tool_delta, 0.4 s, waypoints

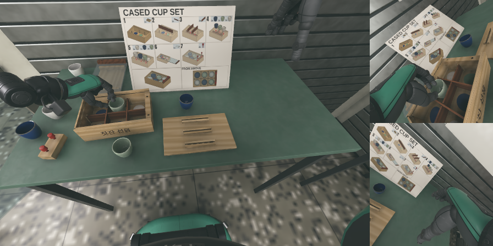R 228 167 357, 0 100 0, -10 0 99, 96, tips 15 -12 123, 21 106 124, 4 106 125, -13 107 122, -28 104 102. L -254 375 361, 15 96 23, -50 28 -82, 12, tips 15 -33 125, 24 -60 125, 6 -61 126, -9 -40 65, -21 -39 59. Base. Camera 1258, 1 81 59, 100 -2 0

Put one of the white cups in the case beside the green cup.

R500500500 L496496489500500499502t500503500i500498500m500498500r499499501l500500501 B500500500
